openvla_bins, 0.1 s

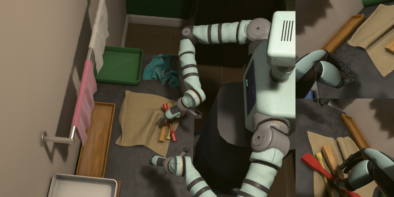R 106 103 1531, -2 44 90, -96 24 -14, 22, tips 13 22 104, 18 57 105, 3 57 105. L 47 279 1420, 3 34 94, 96 26 -13, 6, tips 13 -30 105, 18 -49 105, 3 -49 105. Base. Camera 1471, 2 -46 -89

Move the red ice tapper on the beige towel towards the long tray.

128 130 132 134 128 128 71 128 128 128 128 128 128 128 128 128 128 128 128 128 128 128 19 128 128 128 128 128 128 128 128 128 128 128 128
